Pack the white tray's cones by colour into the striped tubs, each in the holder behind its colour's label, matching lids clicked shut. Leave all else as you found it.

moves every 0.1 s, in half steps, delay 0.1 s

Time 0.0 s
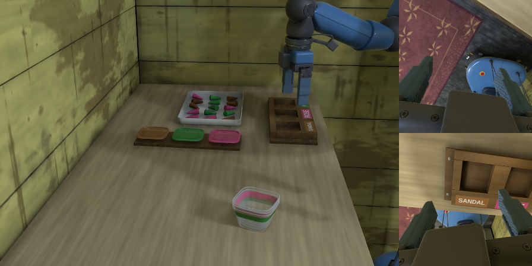C522 R564600559500600500479500598094e634564590 L601600441500600500479500598094e665567481

hold
B501500499
B505498496
B510496492
B514495489
B518493485
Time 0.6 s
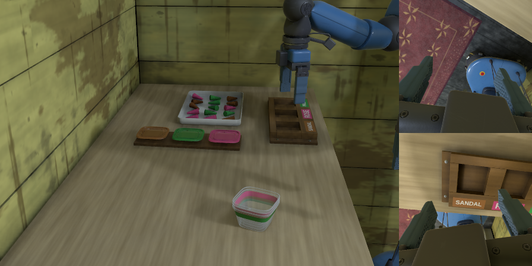C522 R561600561500600500480500598094e632564591 L597600443500600500480500598094e662567482

R496502501 B522492482
B526490479
B528489477
B530488474
B532488473
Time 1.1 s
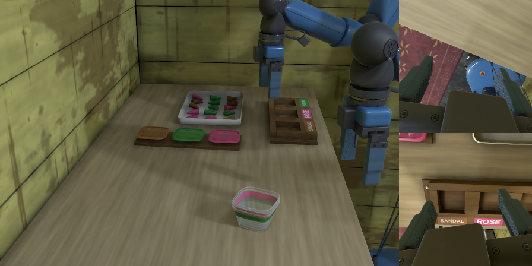C522 R547600575500600500488500599094e621564599 L573601454500600500488500599094e643567488

B533488472
B533487472
B533487472
B533487473
B531488474
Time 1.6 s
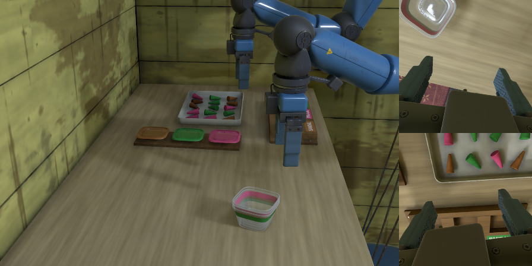C522 R530600596500600500499500600094e607564611 L542601473500600500499500600094e616567499

B529489476
L502498500 B527490478
B524491480
B520492483
B515494486
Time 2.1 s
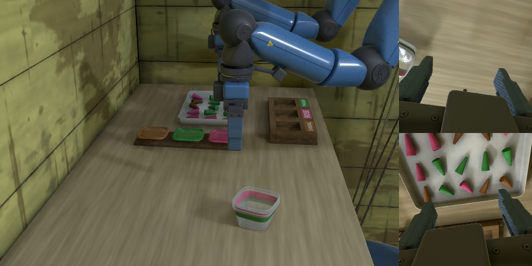C522 R518601615500600500508500600094e595564623 L519601491500600500508500600094e594567510

B511496490
B507498494
hold
hold
hold
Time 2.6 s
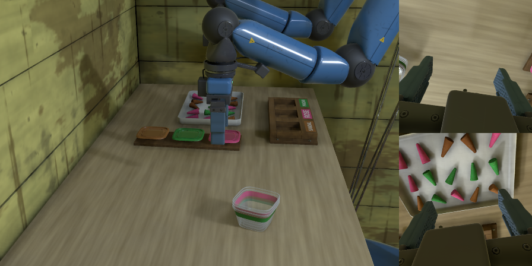C522 R515601620500600500510500599094e591564628 L513601496500600500510500599094e587567515

hold
hold
hold
R506486517500500508500 L507498478499504511494
R513470536502500518500 L516496450497508519500
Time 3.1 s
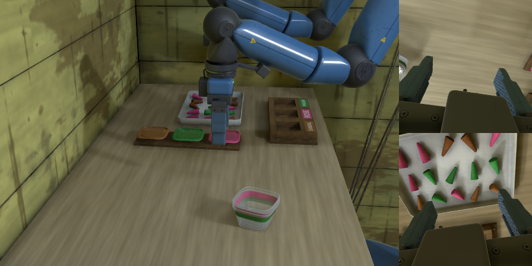C522 R515600620499600500510500599094e591564627 L513600496499600500511500599094e587567515

R521456550502500524500 L528492425501516514500
R524450562503500528500 L534490407505522505500
R525450568505500530500 L534492399505526505500
R521458567505500528500 L532496397504526507500
R516476556503500520500 L532500397504526509500
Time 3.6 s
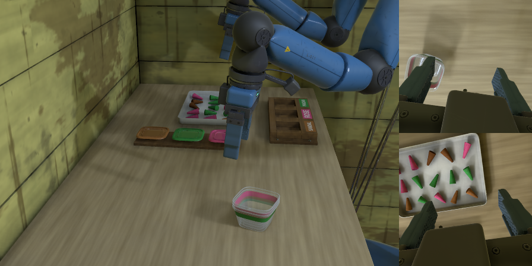C522 R521588637474597503510500599094e604570632 L522599472488599504529499596088e593568508

R514492540501500512500 L531504403505526511500
R507498519 L525514419502518510500
R501500506 L520522441500512506500
L511516468
hold
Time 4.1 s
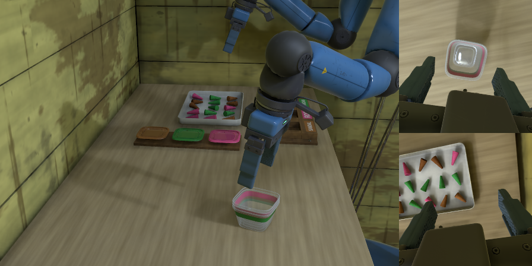C522 R523586644466594503510500600094e610572635 L529602451482598510546499589088e596567497

hold
hold
R502500500500500502500
hold
hold
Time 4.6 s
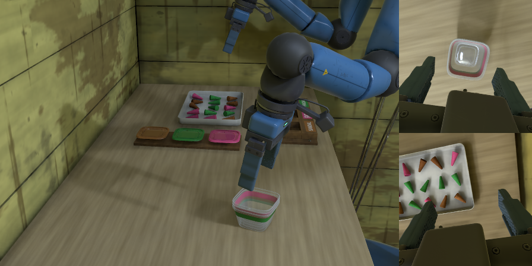C522 R523586644466594503510500599094e611572635 L529602450482598510546500589088e596567497

hold
L500498500
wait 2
L502500500
L502518501497500497500
L502550510493500487500
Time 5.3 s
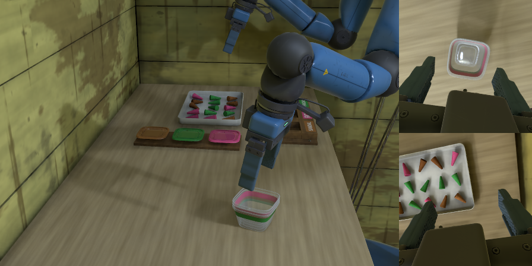C522 R523586644466594503510500599094e611572635 L529603450482598509546500589088e596567497

L503564512492500484500
L502554508
L500534502
hold
L502500500
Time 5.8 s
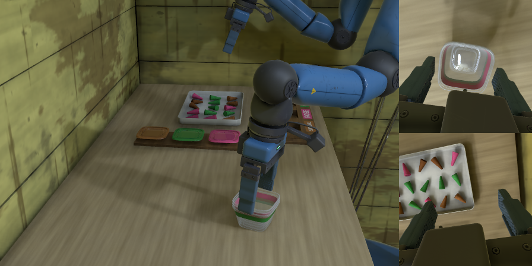C522 R523586644466594503510500599094e611572635 L529616452490599505546500589088e596567500

L502498500500500500496
hold
hold
hold
hold
L500500500500500500496
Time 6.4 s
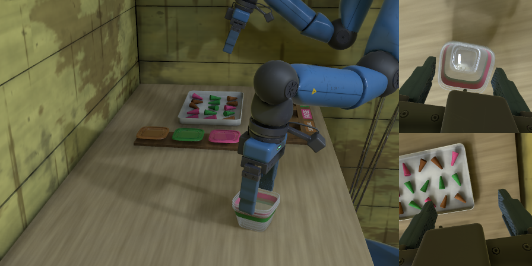C522 R523586644466594503510500599094e611572635 L529615452490599505546500589084e596567500

R500498500
L500498502500500500496
hold
L500500500500500500496
hold
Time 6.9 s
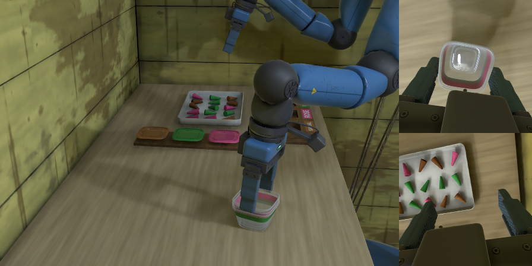C522 R523586644466594503510500599094e611572635 L529615452490599505546500589077e596567500

L500500500500500500496
hold
L500500500500500500496
hold
hold
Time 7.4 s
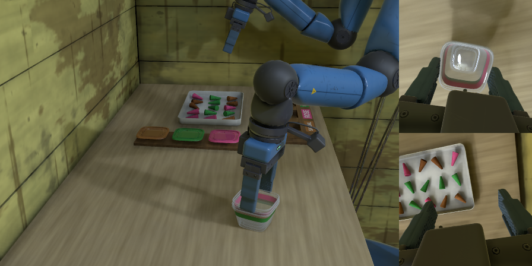C522 R523586644466594503510500599094e611572635 L529615452490599505546500589073e596567500

L500466500
L500434502
L504424516495498505500
L511430534494496508500
L518450564494496508500
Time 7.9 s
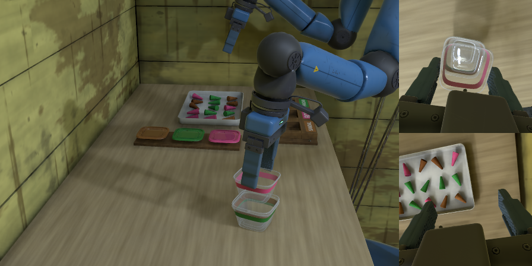C522 R523586644466594503510500599094e611572635 L530602454488599503545503589073e596568500

L524470589496494509500
L528488602498492507500
L528498604501492504500
L526504605503492503500
L526506605503490503500
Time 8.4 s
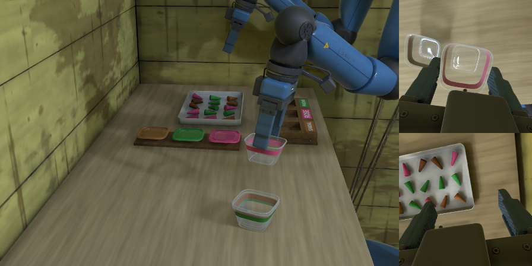C522 R523586644466594503510500599094e611572635 L536596480481598499539509592073e608574514

L528506604504490501500
L529506606506492500500
L529506606506492500500
L529506606506492500500
L529508606506492499500
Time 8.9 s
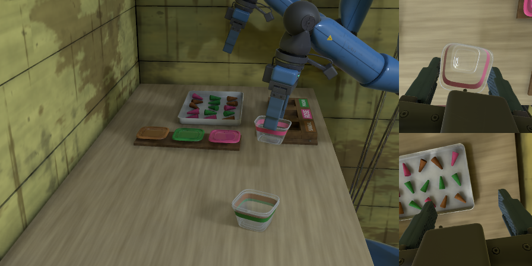C522 R523586644466594503510500599094e611572635 L544598509480598500530506595073e624576524

L529508606505492497500
L527506607507492496500
L527506607507492496500
L529506606505492497500
L529506606505492497500
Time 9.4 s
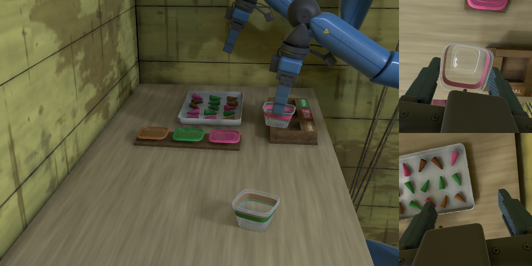C522 R523586644466594503510500599094e611572635 L551599538483598503523501597073e632576524

L527506607505492497500
L527506607503492497500
L527506607503490497500
L529508606503490497500
L527512607503492497500
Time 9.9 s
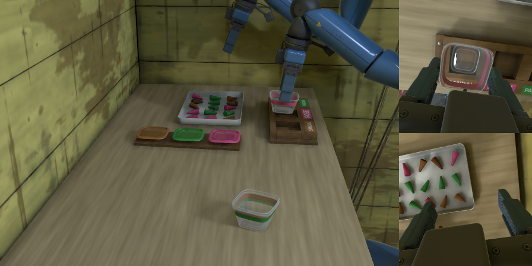C522 R523586644466594503510500599094e611572635 L559601567484599504514499599073e628576523

L525516601503494495500
L522520581499496494500
L517524558494498493500
L508516531497500495500
L502506510
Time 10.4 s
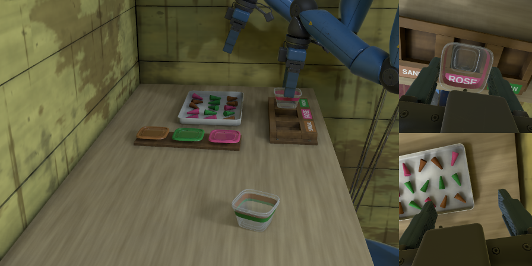C522 R523586644466594503510500599094e611572635 L564606589489599500510501600073e620576531

hold
L500500500
L500504500
L500526500
L500548500500500498500
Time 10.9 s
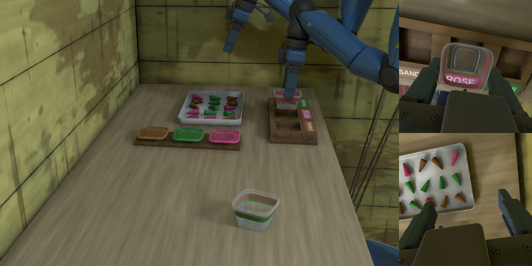C522 R523586644466594503510500599094e611572635 L564607589489599501510500600073e620576532

L500546500
L500530500500500500513
L500514500
hold
hold
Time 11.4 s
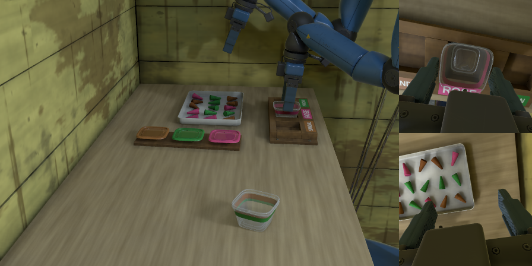C522 R523586644466594503510500599094e611572635 L564616589490599501510500600084e621576530

hold
hold
L498472492
L495446479
L485448448500502502503
L477462417500506502500
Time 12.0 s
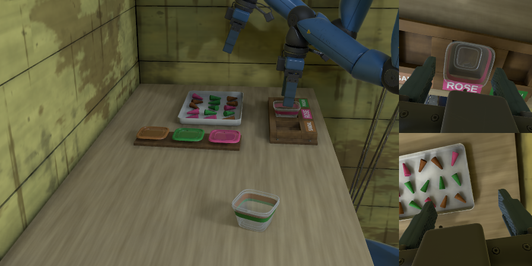C522 R523586644466594503510500599094e611572635 L564610587490599501510500600086e621576530

L475476401500508502500
L474484395500508502500
L471490394500508502500
L471496394499510502500
L472498396499510502500
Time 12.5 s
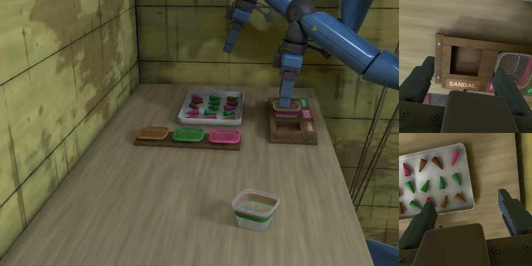C522 R523586644466594503510500599094e611572635 L557603561488599503517499599089e628576523

L471498394499508502500
L471498392499508502500
L471500394499510504500
L471500394499510504500
L471498392499508502500
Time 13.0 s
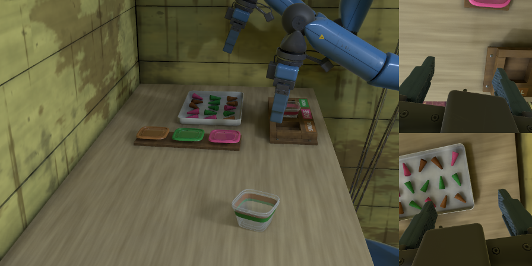C522 R523586644466594503510500599094e611572635 L549603531486599505526499597089e631576524

L469498392499508502500
L469498394500510502500
L471498394500510502500
L471498392499508504500
L471498392499508504500
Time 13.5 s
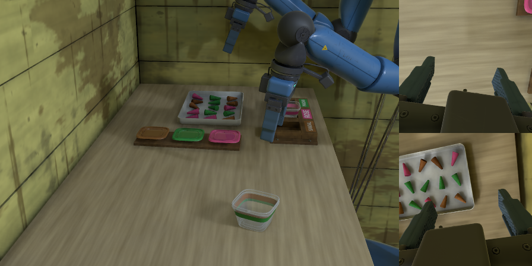C522 R523586644466594503510500599094e611572635 L542602502485599508534498594089e620576522

L471498392499510502500
L469500392499510502500
L469502392499508502500
L471504392499508502500
L472510396499506502500
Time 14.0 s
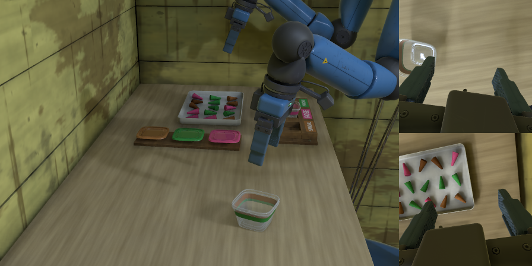C522 R523586644466594503510500599094e611572635 L534602472483598509542499591089e605573510

L477520415499504502500
L482524438
L490516468
L498506490
L500500500
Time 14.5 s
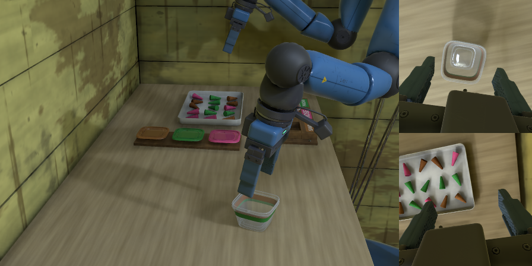C522 R523586644466594503510500599094e611572635 L529607452482598510546500589089e597568499

hold
hold
hold
L501522498496500491500
L503542497492502484500
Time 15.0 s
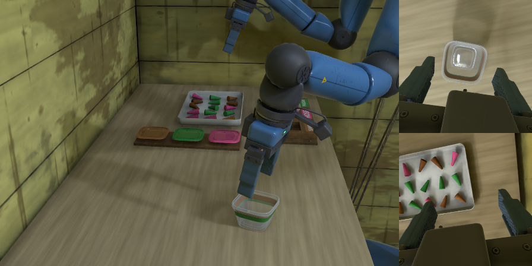C522 R523586644466594503510500599094e611572635 L529607452482598509546500589089e597568499

L501544498493502487500
L502536500497500495500
L502520500
hold
L500498500500500500500
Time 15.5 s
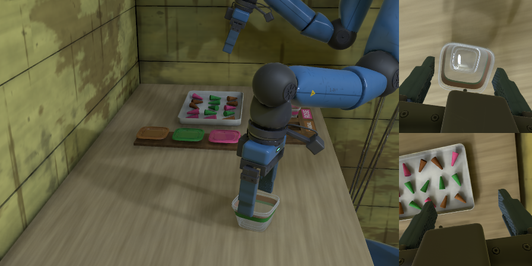C522 R523586644466594503510500599094e611572635 L529617452491599505546500589089e596567500

L500498502500500500496
hold
L500500500
hold
hold
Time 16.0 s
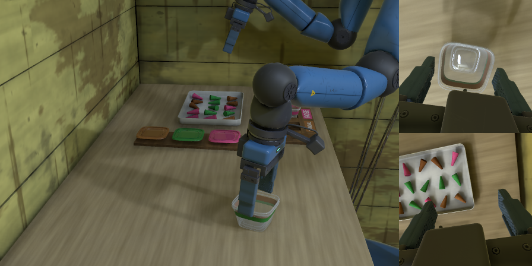C522 R523586644466594503510500599094e611572635 L529617452491599505546500589089e596567500

L500500500500500500496
hold
L500498500500500500496
hold
L500500500500500500496
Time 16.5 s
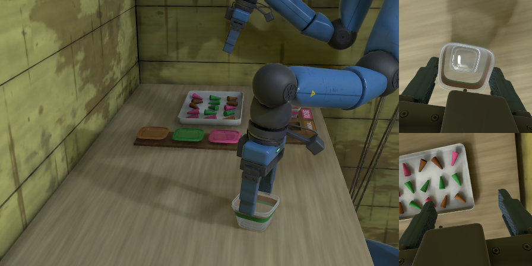C522 R523586644466594503510500599094e611572635 L529617452491599505546500589078e596567500

hold
L500500500500500500496
hold
L500500500500500500496
hold
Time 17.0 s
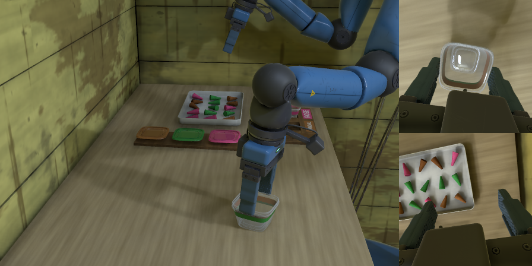C522 R523586644466594503510500599094e611572635 L529617452491599505546500589074e596567500

hold
L502468500
L503436503
L505432519498500500500
L512444540499498502500
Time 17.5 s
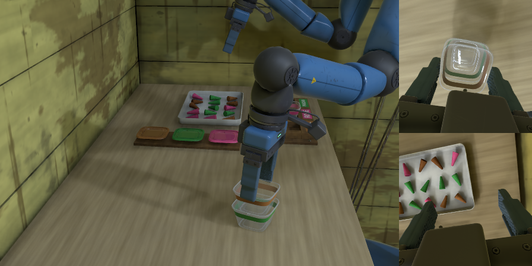C522 R523586644466594503510500599094e611572635 L529608453490599505546500589073e595567499

L521462567497494505500
L526478588497492505500
L532490601499490504500
L532496603499488504500
L532500601501488504500
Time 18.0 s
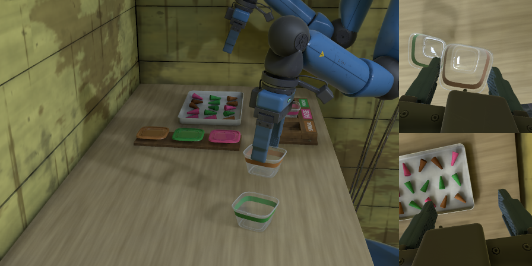C522 R523586644466594503510500599094e611572635 L536600474486599501540505592073e605573511

L530502602502490501500
L530504602504490501500
L530504602504490501500
L532504603504490501500
L532504603504490499500
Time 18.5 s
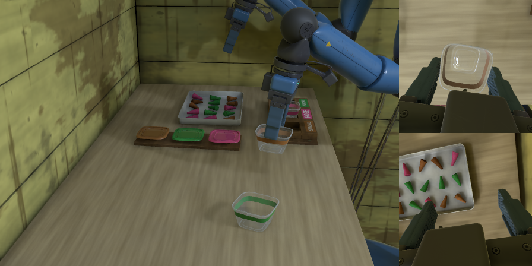C522 R523586644466594503510500599094e611572635 L544601503484599501530504595073e621576523

L530502604504490499500
L530502604504488499500
L530504604505488497500
L530504602505490497500
L530504602503490497500
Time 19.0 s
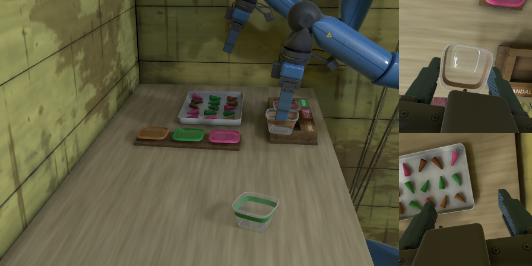C522 R523586644466594503510500599094e611572635 L552601531485599502519501598073e633576524

L532506603503490497500
L532510603503490497500
L529514600503492497500
L522518581501494496500
L517522558499496494500
